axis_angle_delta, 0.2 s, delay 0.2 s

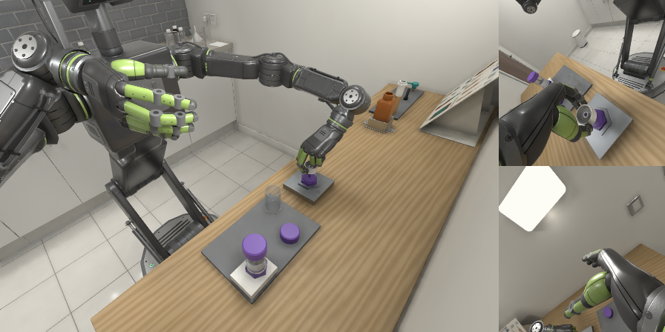R 499 -120 1314, 55 81 -22, 81 -58 -11, 96, tips 15 -12 123, 21 106 124, 4 106 125, -13 107 122, -28 104 102. L 560 223 956, -1 0 -100, 43 90 -1, 36, tips 15 -19 124, 24 -71 126, 6 -70 125, -10 -43 55, -22 -42 51. Base. Camera 801 -326 1452, -51 57 -64, 78 63 -7

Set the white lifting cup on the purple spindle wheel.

right position: 0.0 0.1 0.0
left position: 0.0 0.3 -0.1; rotation: 0.01 -0.01 1.00 30.6; gripper: 5.2; thumb: 0.1 0.5 0.0; index: 0.0 -0.9 0.0; middle: 0.0 -1.0 0.0; ring: 0.0 0.3 0.5; little: 0.1 0.3 0.4
base: 0.0 0.0 0.0
